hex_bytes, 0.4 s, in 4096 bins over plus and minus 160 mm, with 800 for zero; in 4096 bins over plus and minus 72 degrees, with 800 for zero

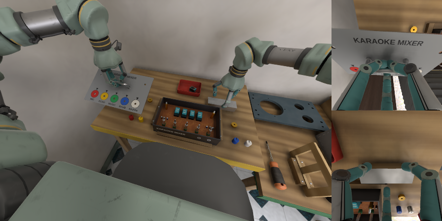R 294 447 425, 0 100 0, 72 0 -69, 75, tips 0 -46 146, 39 22 147, -40 23 147. L -208 333 408, 0 100 0, 96 0 27, 0, tips 0 7 146, 5 -2 146, -6 -3 145. Base. Camera 494, 0 79 61, 100 0 0

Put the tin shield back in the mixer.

8047FA8B9800800800AEE8008B180176F7AA8018867AE800800800800800800800ED5800800800800800800800800800800800800
